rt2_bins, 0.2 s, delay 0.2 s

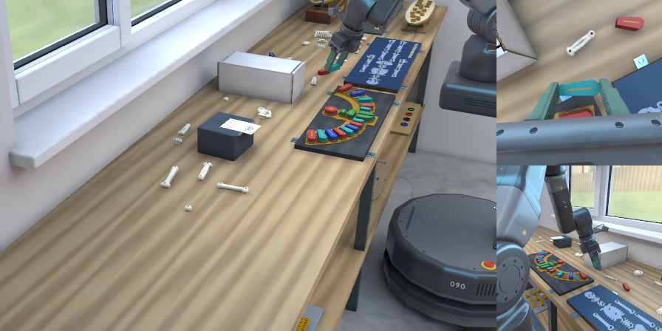R 508 167 88, 34 -14 -93, -37 -93 1, 55. Base. Camera 28 2262 833, 30 -83 -47, -93 -36 3

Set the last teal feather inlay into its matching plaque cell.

0 108 140 117 127 127 123 146 128 128 128
